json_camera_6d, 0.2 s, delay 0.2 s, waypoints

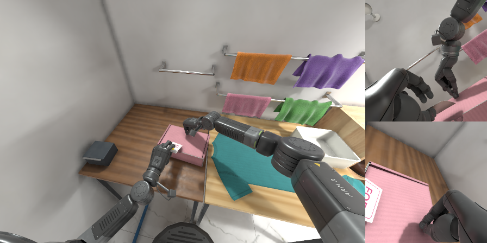R 28 70 756, -10 65 75, -69 -59 42, 0, tips 8 47 123, 18 47 124, 6 44 73, -10 40 65, -22 39 59. L -55 135 621, 28 -14 95, -18 96 20, 16, tips 16 -31 124, 24 -62 125, 6 -62 125, -10 -40 66, -22 -39 59. Base. Head 8 42. Camera 1426, 0 -73 -68
{"right": {"position": [0.028, 0.070, 0.756], "rotation": [-0.714, 0.479, -0.511, -0.694, -0.585, 0.420], "gripper": 0.000, "thumb": [0.008, 0.047, 0.123], "index": [0.018, 0.047, 0.124], "middle": [0.006, 0.044, 0.073], "ring": [-0.010, 0.040, 0.065], "little": [-0.022, 0.039, 0.059]}, "left": {"position": [-0.055, 0.135, 0.621], "rotation": [0.942, 0.227, -0.249, -0.180, 0.963, 0.199], "gripper": 0.016, "thumb": [0.016, -0.031, 0.124], "index": [0.024, -0.062, 0.125], "middle": [0.006, -0.062, 0.125], "ring": [-0.010, -0.040, 0.066], "little": [-0.022, -0.039, 0.059]}, "base": [0.000, 0.000, 0.000], "head": [0.140, 0.735]}

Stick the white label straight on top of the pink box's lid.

{"right": {"position": [0.030, 0.071, 0.758], "rotation": [-0.716, 0.478, -0.509, -0.692, -0.584, 0.424], "gripper": 0.000, "thumb": [0.014, 0.042, 0.124], "index": [0.018, 0.051, 0.125], "middle": [0.006, 0.044, 0.074], "ring": [-0.010, 0.040, 0.066], "little": [-0.021, 0.039, 0.058]}, "left": {"position": [-0.055, 0.135, 0.623], "rotation": [0.943, 0.225, -0.244, -0.177, 0.963, 0.202], "gripper": 0.015, "thumb": [0.015, -0.031, 0.124], "index": [0.024, -0.061, 0.125], "middle": [0.006, -0.062, 0.125], "ring": [-0.010, -0.040, 0.066], "little": [-0.021, -0.039, 0.059]}, "base": [0.001, 0.001, 0.000], "head": [0.141, 0.735]}
